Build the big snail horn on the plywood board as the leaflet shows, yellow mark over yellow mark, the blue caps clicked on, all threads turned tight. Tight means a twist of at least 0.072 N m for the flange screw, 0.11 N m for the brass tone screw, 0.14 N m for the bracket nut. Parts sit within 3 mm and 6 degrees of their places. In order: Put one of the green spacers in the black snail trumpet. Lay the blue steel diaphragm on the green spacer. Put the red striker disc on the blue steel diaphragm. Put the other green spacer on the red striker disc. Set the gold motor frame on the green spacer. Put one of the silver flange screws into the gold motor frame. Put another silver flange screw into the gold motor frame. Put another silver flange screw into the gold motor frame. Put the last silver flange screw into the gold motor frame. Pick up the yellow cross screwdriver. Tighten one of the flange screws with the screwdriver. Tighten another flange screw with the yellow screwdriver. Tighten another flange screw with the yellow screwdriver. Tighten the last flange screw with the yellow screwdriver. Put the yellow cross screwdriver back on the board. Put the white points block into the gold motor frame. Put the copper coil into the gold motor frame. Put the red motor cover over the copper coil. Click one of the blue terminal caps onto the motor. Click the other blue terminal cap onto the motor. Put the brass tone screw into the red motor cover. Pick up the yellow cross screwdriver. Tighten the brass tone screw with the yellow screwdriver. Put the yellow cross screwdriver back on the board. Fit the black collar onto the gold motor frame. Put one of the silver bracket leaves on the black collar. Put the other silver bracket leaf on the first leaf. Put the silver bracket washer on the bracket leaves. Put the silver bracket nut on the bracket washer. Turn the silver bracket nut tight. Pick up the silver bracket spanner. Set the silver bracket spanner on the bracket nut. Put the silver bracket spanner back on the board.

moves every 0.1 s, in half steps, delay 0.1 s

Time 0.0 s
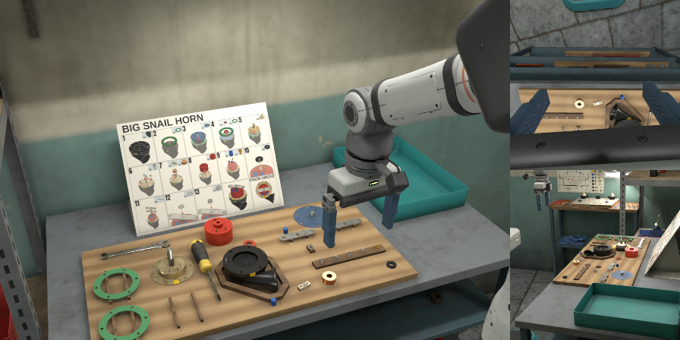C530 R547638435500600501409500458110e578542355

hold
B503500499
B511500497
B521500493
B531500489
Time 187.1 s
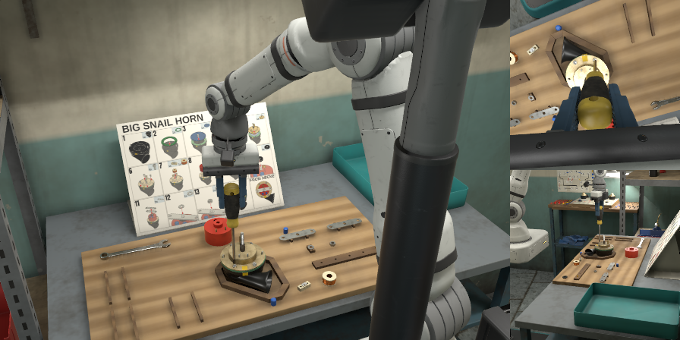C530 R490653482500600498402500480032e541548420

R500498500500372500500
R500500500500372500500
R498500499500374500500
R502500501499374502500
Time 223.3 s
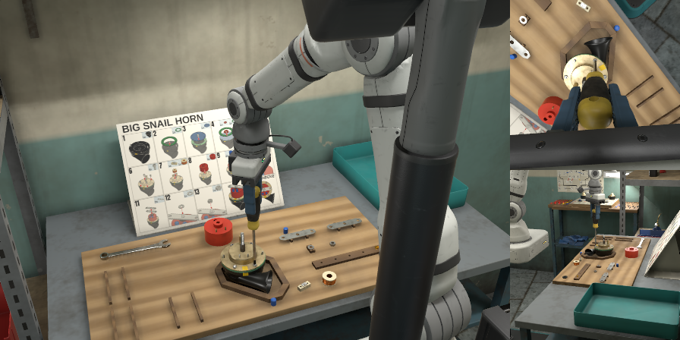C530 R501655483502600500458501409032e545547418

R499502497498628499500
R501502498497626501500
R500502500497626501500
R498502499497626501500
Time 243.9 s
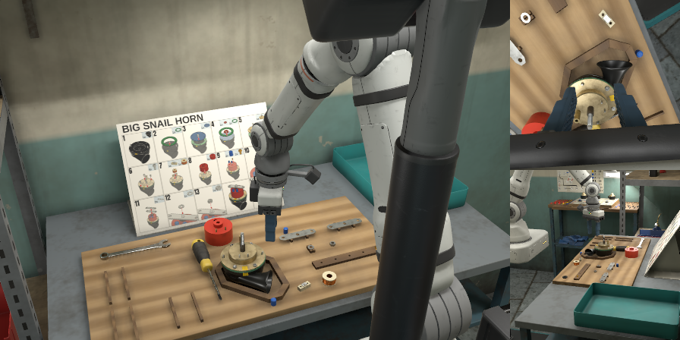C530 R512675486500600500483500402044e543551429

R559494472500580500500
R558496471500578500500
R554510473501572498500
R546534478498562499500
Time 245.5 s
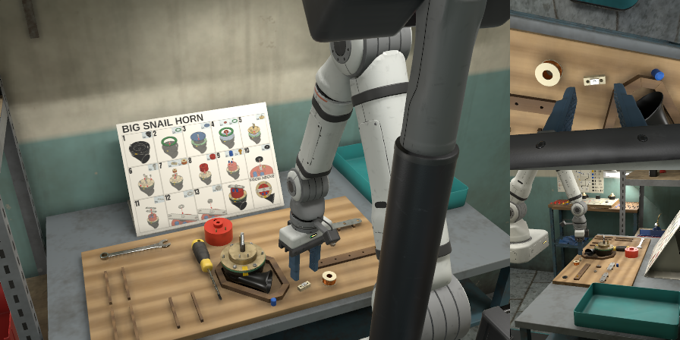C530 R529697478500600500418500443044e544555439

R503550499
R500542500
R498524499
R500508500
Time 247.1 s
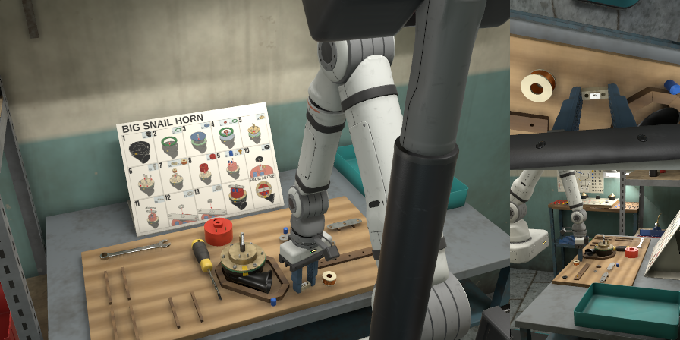C530 R529706478500600500418500443030e541560447

hold
hold
hold
R500488500
R500476500
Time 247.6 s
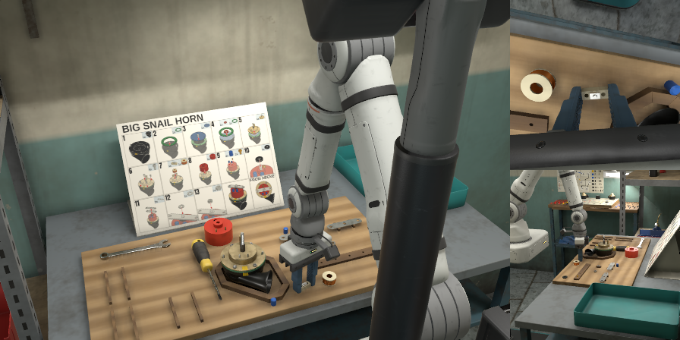C530 R529706478500600500418500442030e541561448

R501456498
R497440501500502500500
R474422507500512500500
R448414514498522499500
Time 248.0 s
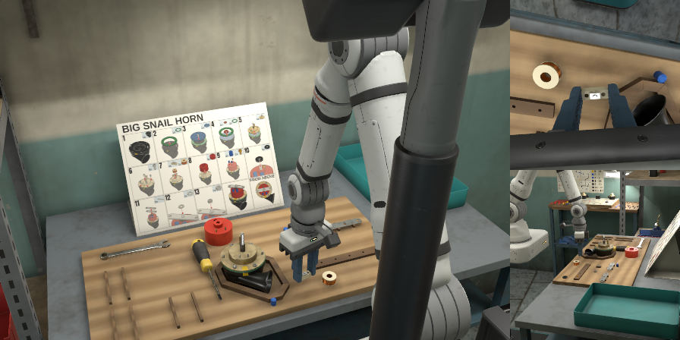C530 R529697478499600500418500443030e544556441

R419418521498532499500
R401430526500540500500
R391436527500546500500
R394446526500544500500
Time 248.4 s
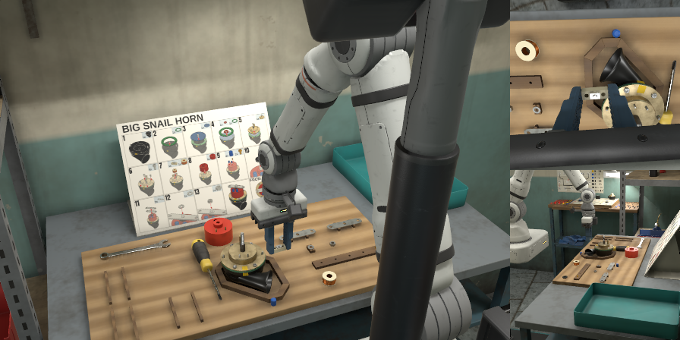C530 R512681482500600501407501464030e542551430

R415486520499536502500
R440534515499526502500
R468558508
R489554502
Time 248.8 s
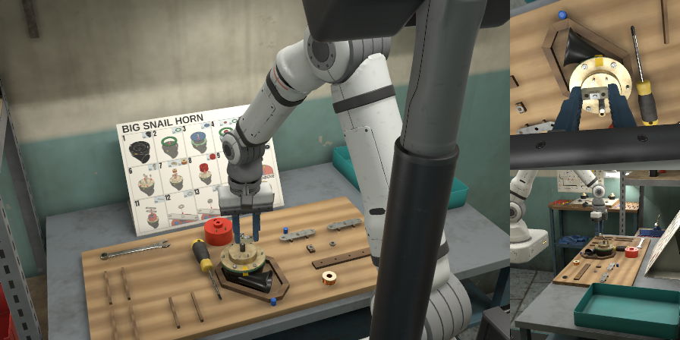C530 R496680486500600500401500487030e535554432

R500532500502500501500
hold
hold
R501500498
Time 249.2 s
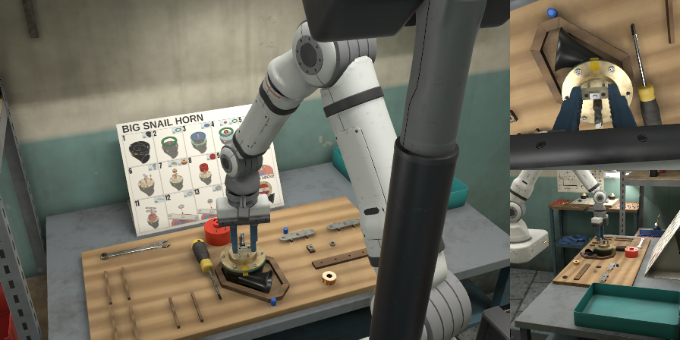C530 R496686486500600500401500487030e531557437

hold
R500504500
R497512501500502500500
R497520501
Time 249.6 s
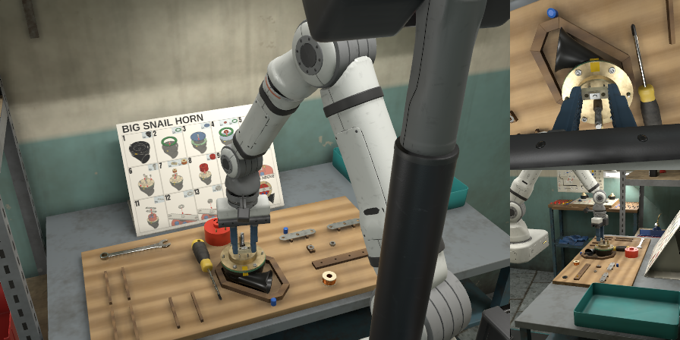C530 R496687486500600500401500487030e531557437

R497520501
R500514500
hold
hold
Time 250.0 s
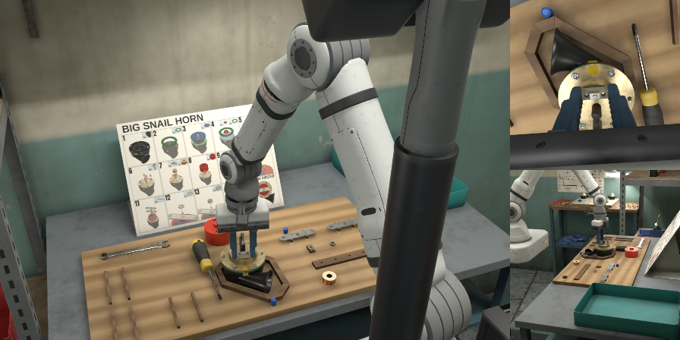C530 R495690486500600500401500488030e529559439

hold
R500500500500500500510
R500500500500500500505
hold
hold
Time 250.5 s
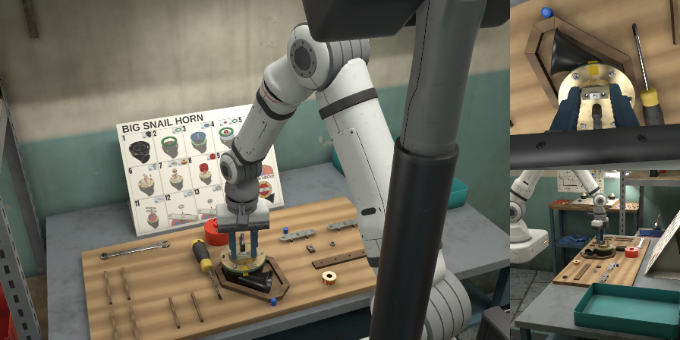C530 R495690486500600500401500488035e529559439

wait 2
R501488498
R501474498
R500452500
R504440501500500500510
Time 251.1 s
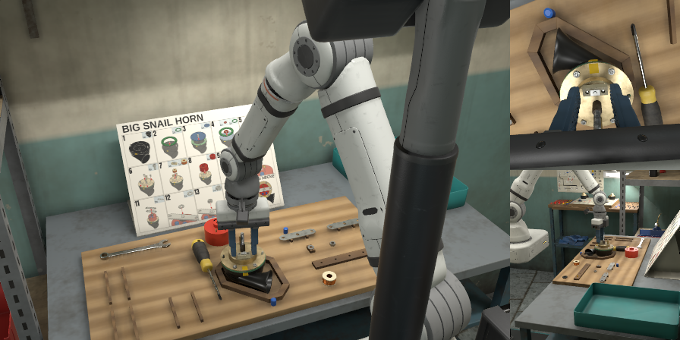C530 R495687486500600500401500488035e530558437

R530444498
R564464494
R594500492
R610532493
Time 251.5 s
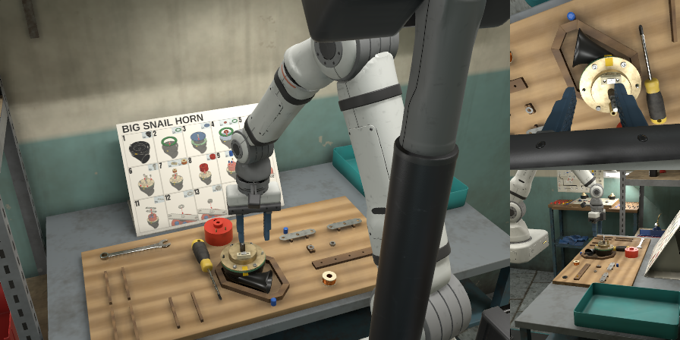C530 R504678485500600500401500488045e537553431

R618552492
R620554493
R616552490
R608550492
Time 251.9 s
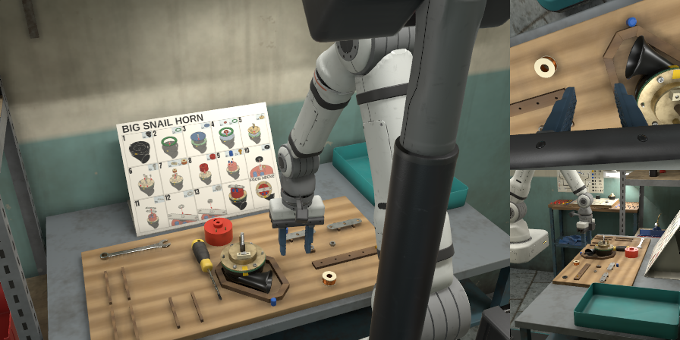C530 R527688484500600500401500488045e545552434

R588542493
R563530496
R533514498
hold
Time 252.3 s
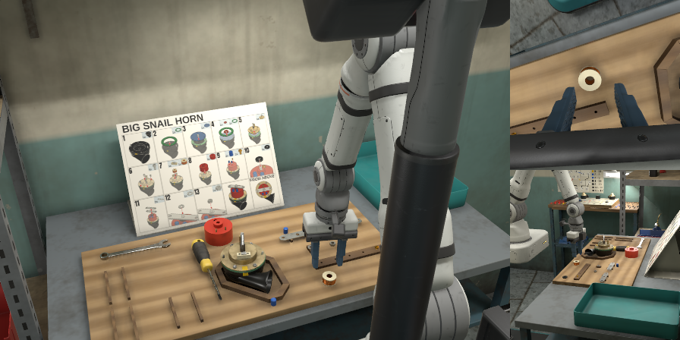C530 R543695483500600500401500488045e552554440

hold
R500500500
hold
R500512500
R501532498
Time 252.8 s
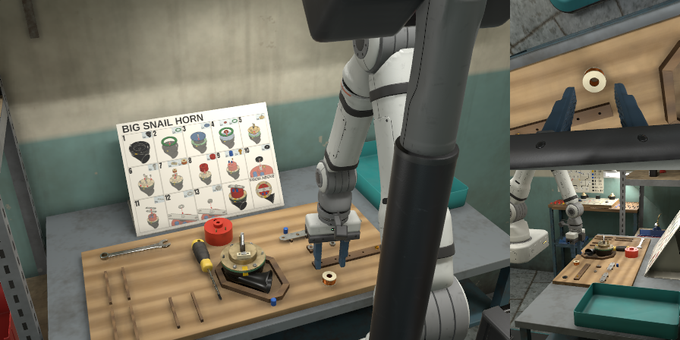C530 R544695483500600500401500488045e552554440

R503544499
R503542499
R500530500
hold
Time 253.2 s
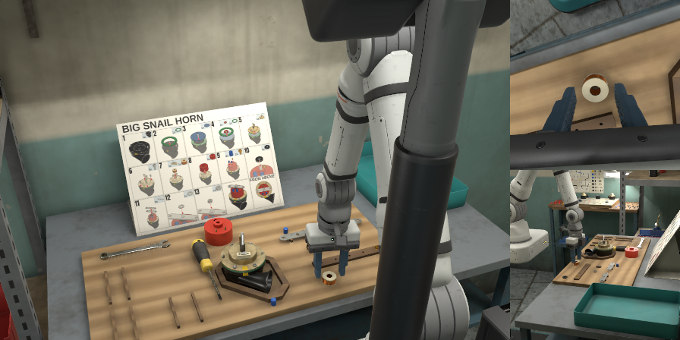C530 R544703482500600500401500488045e551558447

hold
hold
R500500500500500500496
R500500500
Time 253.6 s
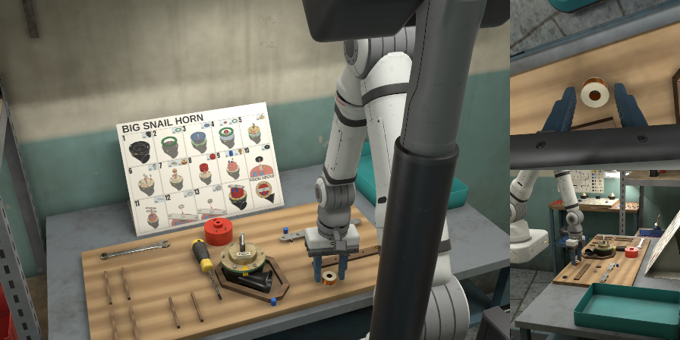C530 R544704482500600500401500488045e551559449

hold
R501498498500500500496
hold
R500500500500500500496
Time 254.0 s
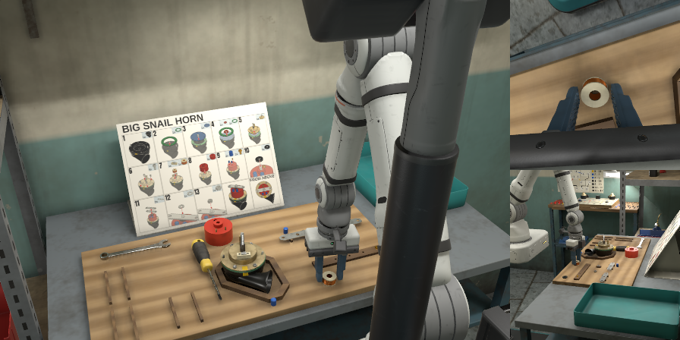C530 R544705482500600500401500488037e551559449

hold
R500500500500500500496
hold
R500500500500500500496
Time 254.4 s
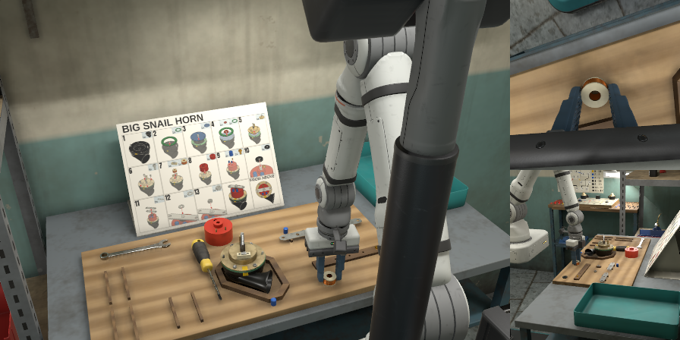C530 R544705482500600500401500488031e551559449

hold
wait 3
R500488500
R500474500
R500452500
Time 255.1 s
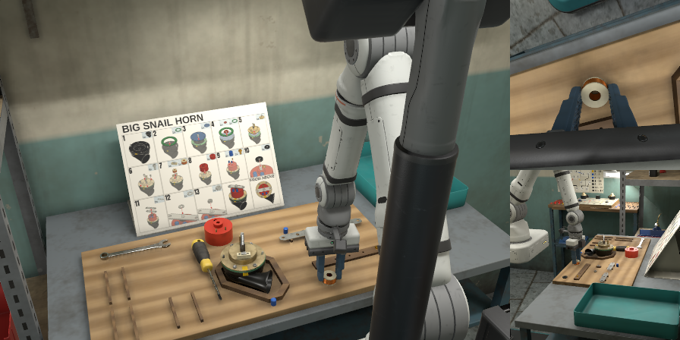C530 R544703482500600500401500488031e551559448

R494434501
R467420507
R432418513500502500500
R399428519
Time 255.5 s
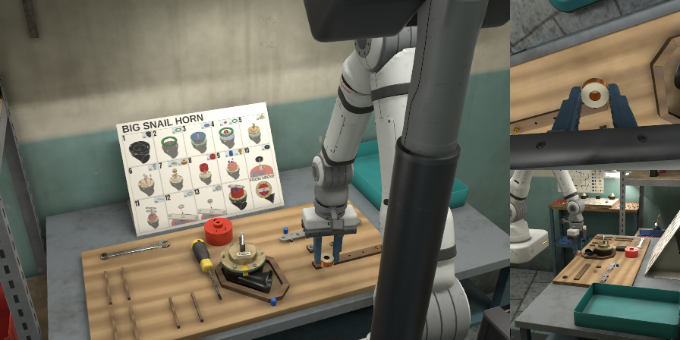C530 R540690483500600500401500488031e552553437

R382440523499502502500
R374446525499502502500
R374448525499504502500
R375450523
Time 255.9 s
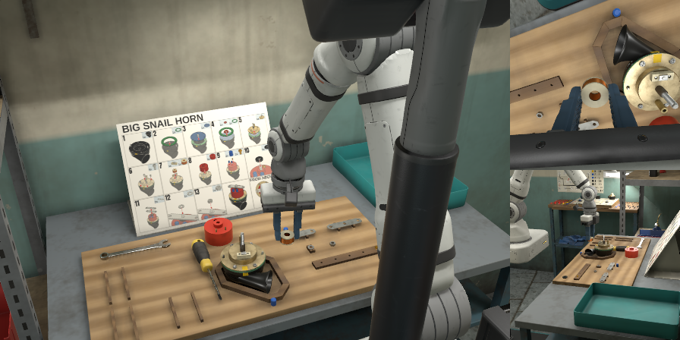C530 R516677488501600500401501490031e545551430

R383460521
R415488516
R450516510
R481522504500502500500
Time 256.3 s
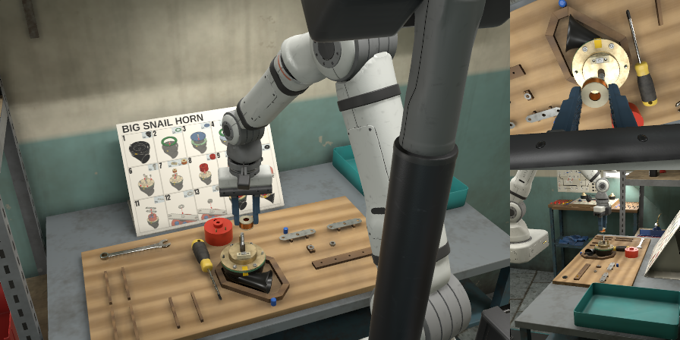C530 R496671491500600500400500491031e537553431

R494512501
hold
hold
hold
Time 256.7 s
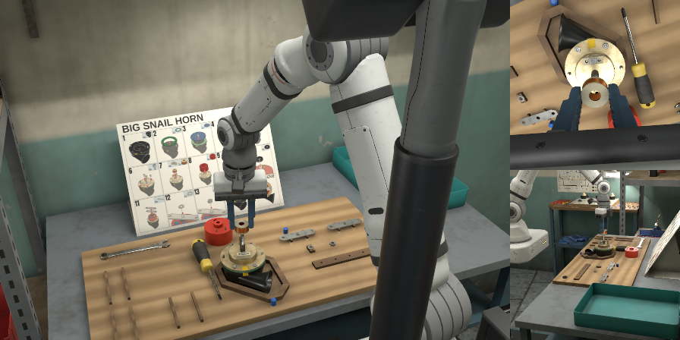C530 R495674492500600500400500492031e535555434

R500506500499500502500
R502514501
R502522501
R500524500
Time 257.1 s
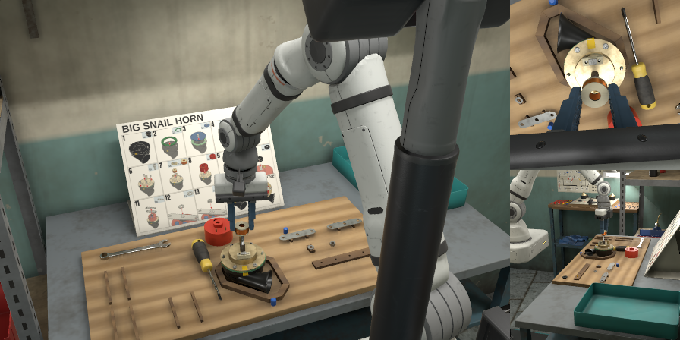C530 R495676492500600499400500492031e534555434

R501528498
R500530500
R500532500
R500534500
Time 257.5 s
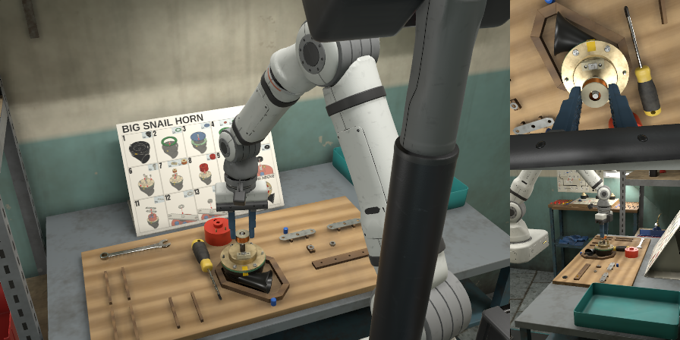C530 R495682492500600499400500492031e532557437

R500534500
R500530500
R500518500
hold
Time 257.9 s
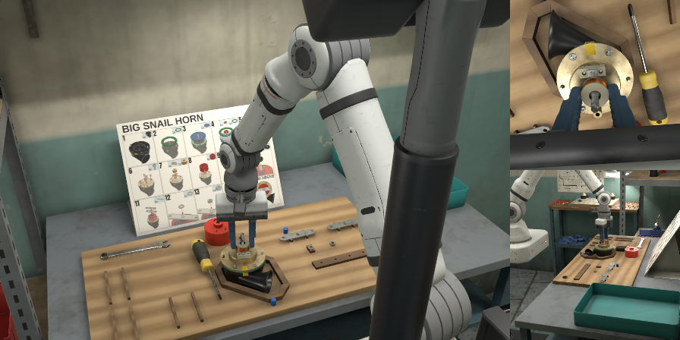C530 R495688492500600499400500492031e530560441

hold
R501500498500500500510
R500500500500500500506
hold
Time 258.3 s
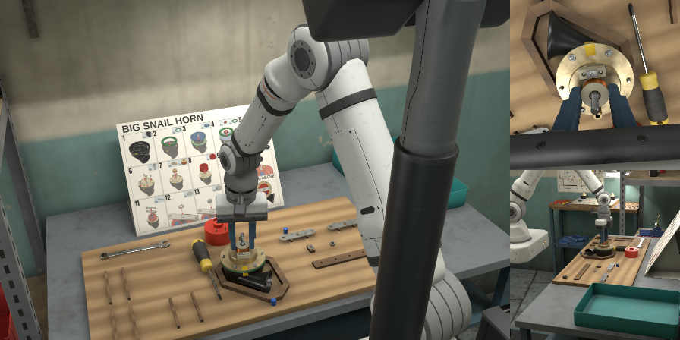C530 R495688492500600499400500492033e530560441

hold
hold
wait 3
R501486498
R501470498
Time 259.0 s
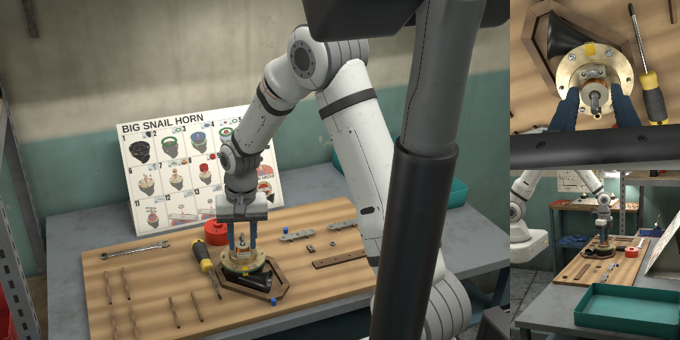C530 R495688492500600499400500492037e530560441

R500448500
R499434502
R494416513500498500500
R488416526498496499540
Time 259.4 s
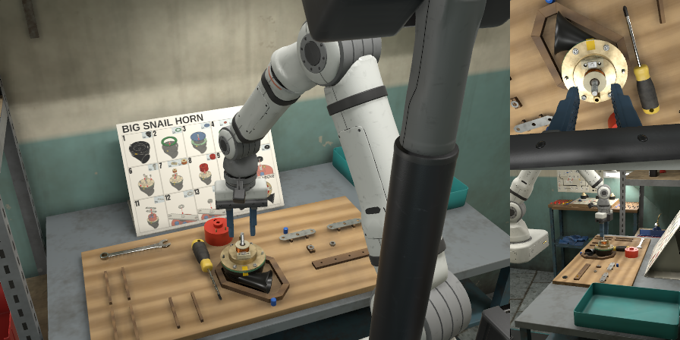C530 R494677492500600500400500492037e533557436

R473458556500490500540
R457512587500484500540
R450548606500482500536
R450554606500482500500
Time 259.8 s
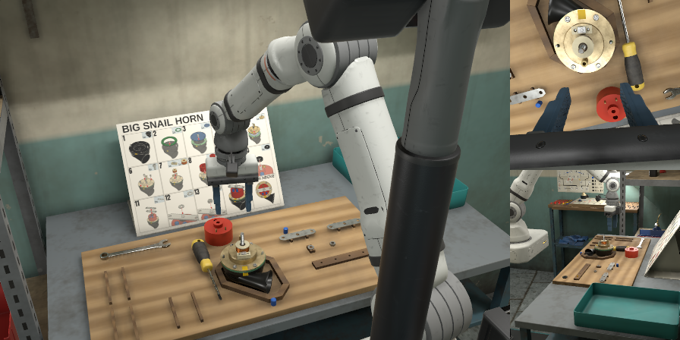C530 R488672505500600499401500484063e532558439

R452550598502484501500
R456548588502484501500
R470548564502488501500
R484544535502490501500
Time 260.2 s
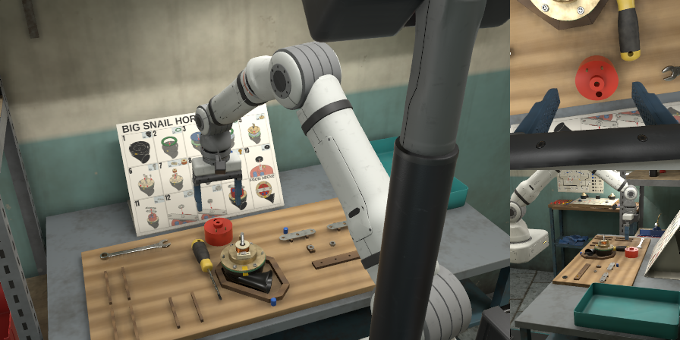C530 R479682524500600499404500473085e523574455

R495526511
hold
hold
hold
R502522497
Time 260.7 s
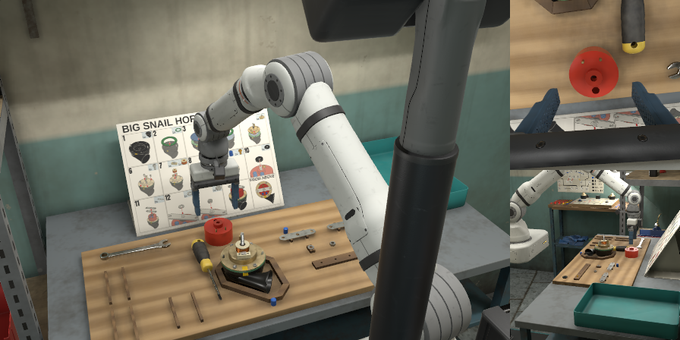C530 R478686527500600500405500470085e520579460

R503544495
R503556495
R502548497
R501540498
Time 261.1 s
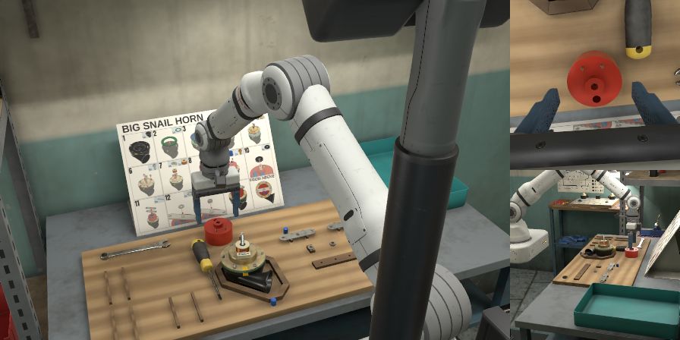C530 R478693526500600500405500470085e519582461

R501536498
R500524500
hold
hold
